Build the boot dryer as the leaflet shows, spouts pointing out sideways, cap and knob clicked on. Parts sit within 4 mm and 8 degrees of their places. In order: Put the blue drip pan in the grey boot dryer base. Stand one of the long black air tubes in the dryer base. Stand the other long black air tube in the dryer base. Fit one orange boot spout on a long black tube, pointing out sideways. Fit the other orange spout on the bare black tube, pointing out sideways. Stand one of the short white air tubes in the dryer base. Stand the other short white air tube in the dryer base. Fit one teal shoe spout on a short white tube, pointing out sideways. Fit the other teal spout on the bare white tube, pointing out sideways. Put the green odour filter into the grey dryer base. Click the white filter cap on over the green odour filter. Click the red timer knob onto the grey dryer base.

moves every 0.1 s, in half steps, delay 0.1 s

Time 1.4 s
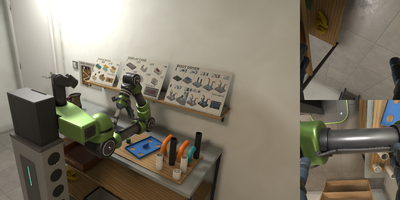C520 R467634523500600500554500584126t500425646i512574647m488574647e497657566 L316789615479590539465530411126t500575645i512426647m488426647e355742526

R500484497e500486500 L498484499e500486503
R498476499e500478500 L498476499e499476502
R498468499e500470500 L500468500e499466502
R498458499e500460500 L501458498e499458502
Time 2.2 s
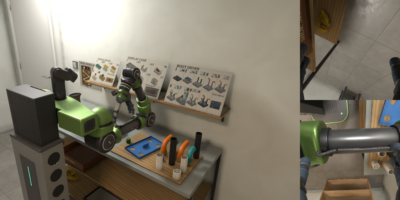C520 R467622523500600500554500584126t500425646i512574647m488574647e497644566 L315776615479590539465530411126t500575645i512426647m488426647e355731526

R498444499e500446500 L498444499e499450504
R498448499e500450500 L498448499e499450502
R498450499e500452500 L500452500e499450502
R500450497e500452500 L500450500e499448502
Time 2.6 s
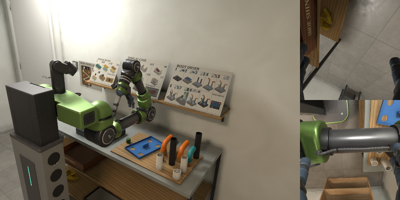C520 R467614523500600500554500584126t500425646i512574647m488574647e497635566 L315768615479590539465530411126t500575645i512426647m488426647e355722527

R500448497e500450500 L500448500e499446502
R500444497e500446500 L498444499e499446502
R498446499e500448500 L500446497e499446502
R498448499e500450500 L500448497e499448502
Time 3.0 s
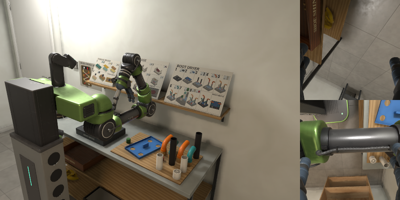C520 R468604523500600500554500584126t500425646i512574647m488574647e497627566 L315759615479590539465530411126t500575645i512426647m488426647e355714527

R498450499e500452500 L500450497e499448502
R500450497e500450500 L498448499e499448502
R500444497e500446500 L498444499e499448504
R498444496e500446500 L498444499e499448504
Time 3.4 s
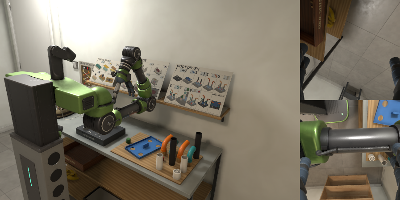C520 R468597523500600500554500584126t500425646i512574647m488574647e497618566 L315751615479590539465530411126t500575645i512426647m488426647e355705527

R497444497e500446500 L500446500e497448503
R497448497e500448500 L500448500e499448502
R498448499e500450500 L500448500e499448502
R500448497e500450500 L500448497e499448502
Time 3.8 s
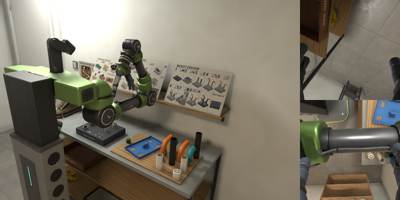C520 R467588523500600500554500584126t500425646i512574647m488574647e497609566 L315742615479590539465530411126t500575645i512426647m488426647e355697527

R500450497e500452500 L500450497e499448502
R500450497e500452500 L500450497e499448502
R498448499e500450500 L498446499e500448503
R498446499e500448500 L498446499e499448504
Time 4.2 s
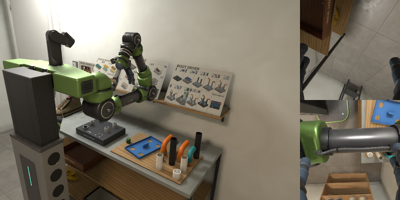C520 R468578523500600500554500584126t500425646i512574647m488574647e497601566 L316733615479590539465530411126t500575645i512426647m488426647e355688526

R498446499e500448500 L498446499e499448504
R497448497e500450500 L498448499e499448502
R498446496e500448500 L498446499e499448502
R498448496e500450500 L498448499e499448502
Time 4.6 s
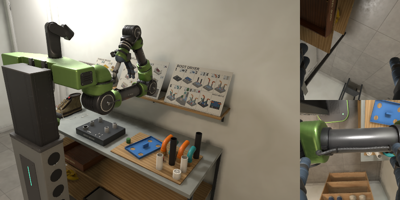C520 R467570523500600500554500584126t500425646i512574647m488574647e497592566 L315724615479590539465530411126t500575645i512426647m488426647e355679527

R500446497e500448500 L500448497e499448502
R498450499e500452500 L500450497e499448502
R498450499e500452500 L501450498e499448502
R498450499e500452500 L500448500e497448503
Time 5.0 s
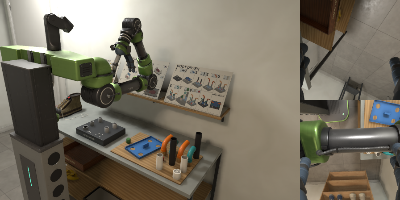C520 R468561523500600500554500584126t500425646i512574647m488574647e497584566 L315716615479590539465530411126t500575645i512426647m488426647e355671526

R498446496e500448500 L498446499e499448504
R498446496e500448500 L498446499e499448504
R498446496e500448500 L498448499e499448502
R500448497e500450500 L500448497e499448502
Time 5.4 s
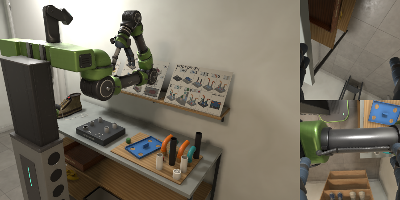C520 R467553523500600500554500584126t500425646i512574647m488574647e497575566 L315707615479590539465530411126t500575645i512426647m488426647e355662527

R498450499e500452500 L500448497e499448502
R498450499e500452500 L500448497e499448502
R498450499e500454500 L498450499e499448502
R498456496e500458500 L498456499e499448502
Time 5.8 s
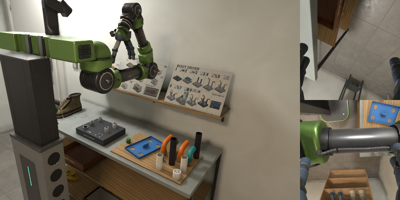C520 R468545523500600500554500584126t500425646i512574647m488574647e497567566 L316700615479590539465530411126t500575645i512426647m488426647e355654526

R498464496e500466500 L498464499e499452502
R498472496e500474500 L498472499e499464502
R500482497 L500482497e499478502
R498490499
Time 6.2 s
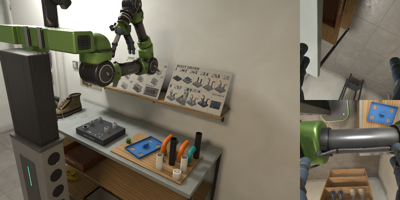C520 R467539523500600500554500584126t500425646i512574647m488574647e497562566 L315694615479590539465530411126t500575645i512426647m488426647e355647526

hold
hold
hold
B500502500
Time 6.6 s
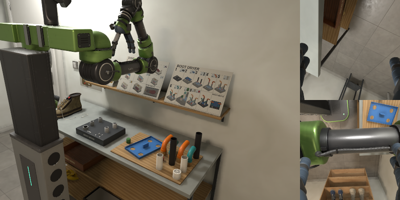C520 R467539523500600500554500584126t500425646i512574647m488574647e497562566 L316694615479590539465530411126t500575645i512426647m488426647e355647526

L498498499 B501512500
B503526500
B505540500
B505546500
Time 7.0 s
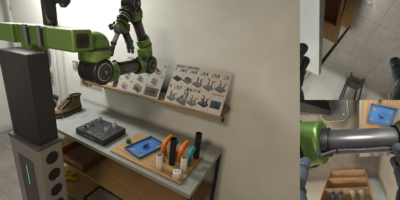C520 R462539527499600500554500584126t500425646i512574647m488574647e489561572 L310693620478589539465530411126t500575645i512426647m488426647e348647532

B505545500
L496500502498500499500 B504534500
B502517500
hold
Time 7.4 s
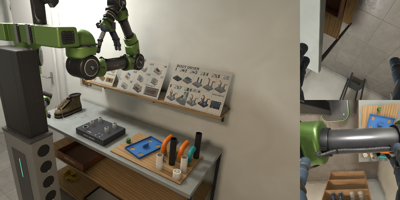C520 R445538541501600499554500584126t500425646i512574647m488574647e479561581 L295695632480590538465529411126t500575645i512426647m488426647e337647542

L516488484
L509492489
hold
hold
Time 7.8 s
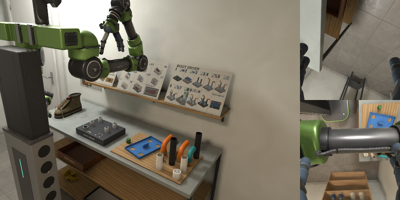C520 R451539536499600500554500584126t500425646i512574647m488574647e479561580 L299693629479590539465530411126t500575645i512426647m488426647e337647541

hold
hold
hold
hold
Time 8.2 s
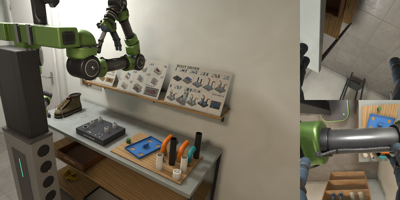C520 R448539539500600500554500584126t500425646i512574647m488574647e479561581 L297694630479590538465529411126t500575645i512426647m488426647e337647541

hold
hold
hold
R494496501483500512500t500502500i500498500m500498500
